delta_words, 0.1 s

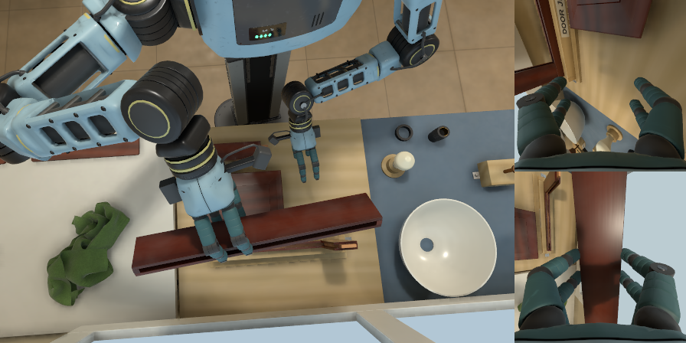R -36 497 -2, 28 73 -62, 17 -67 -72, 50, tips 19 -33 130, 19 33 131, -19 31 131, -19 -33 131. L 146 952 193, 19 77 -61, -10 64 76, 92, tips 19 54 131, 19 -54 131, -19 -54 131, -19 54 131. Base. Camera 1854, 0 98 18, 100 0 0

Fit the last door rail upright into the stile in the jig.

R right 0 tipaway 0 close 15t500532489i500451474m500452475r500549474 L left 4 down 5 away 12 tipaway 2 ccw 4 tipleft 4 open 1t500500500i500500500m500500500r500500500 B500500500
